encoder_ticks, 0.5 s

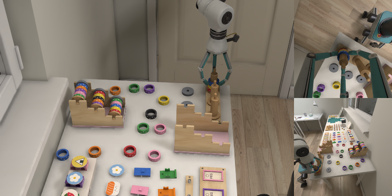R joints 57 103 -80 126 -100 65 131, 268 -416 66, 0 0 -100, 25 97 0, 42, tips 0 -25 198, 24 15 199, -25 15 199. Torso joints 325. Base. Camera 712 891 1115, -10 -76 -64, -99 15 -2
2694,3216,1140,3486,913,2790,3541,42,0,-25,198,24,15,199,-25,15,199,325,0,0,2048

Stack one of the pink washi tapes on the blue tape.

2765,3205,1240,3506,999,2937,3529,66,0,-38,199,34,20,199,-35,20,199,326,0,0,2048
